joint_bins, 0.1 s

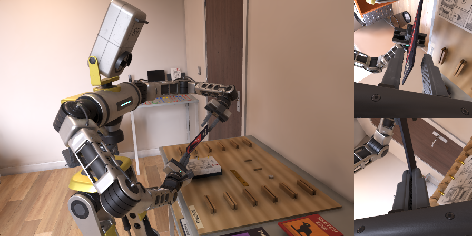R joints 53 26 -110 96 -128 -46 -138, 312 111 148, 9 94 32, 73 16 -67, 2. L joints 83 64 -86 91 -41 92 -37, 375 229 244, -41 -68 -61, 73 16 -67, 26. Torso joints 464. Base. Camera 617 -850 604, -32 91 -27, 95 32 -5

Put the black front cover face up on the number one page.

128 128 128 128 128 128 128 0 128 128 128 127 128 129 128 61 128 128 128 128
